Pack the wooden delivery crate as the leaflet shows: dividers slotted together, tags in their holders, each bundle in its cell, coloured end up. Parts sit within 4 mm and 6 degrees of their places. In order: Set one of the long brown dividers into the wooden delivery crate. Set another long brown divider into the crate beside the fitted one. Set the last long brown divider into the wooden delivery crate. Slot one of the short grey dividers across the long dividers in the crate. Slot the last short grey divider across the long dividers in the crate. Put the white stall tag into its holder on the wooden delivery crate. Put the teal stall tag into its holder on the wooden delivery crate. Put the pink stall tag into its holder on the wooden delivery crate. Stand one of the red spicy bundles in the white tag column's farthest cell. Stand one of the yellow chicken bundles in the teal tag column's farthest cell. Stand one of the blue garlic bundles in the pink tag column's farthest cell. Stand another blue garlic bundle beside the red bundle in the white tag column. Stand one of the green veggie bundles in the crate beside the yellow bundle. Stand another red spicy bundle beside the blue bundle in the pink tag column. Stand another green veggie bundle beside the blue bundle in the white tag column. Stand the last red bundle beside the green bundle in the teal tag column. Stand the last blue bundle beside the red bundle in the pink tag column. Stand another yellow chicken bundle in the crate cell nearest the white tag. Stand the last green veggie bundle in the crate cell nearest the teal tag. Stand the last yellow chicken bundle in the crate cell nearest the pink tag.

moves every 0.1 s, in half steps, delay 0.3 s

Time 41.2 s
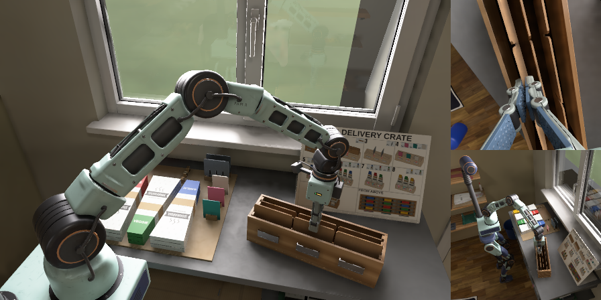C533 R562680416500600499546501589002e486570401

R499512502
hold
hold
R499500502502500501510
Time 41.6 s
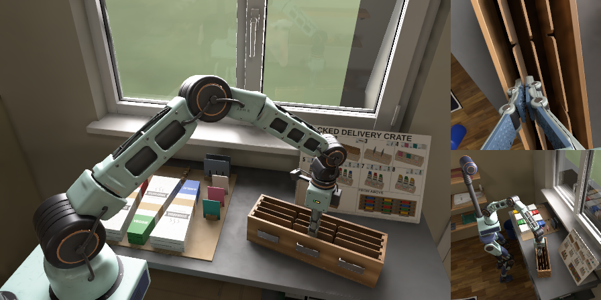C533 R562686416500600499546501589002e488572402

R499500502502500501508
hold
hold
hold
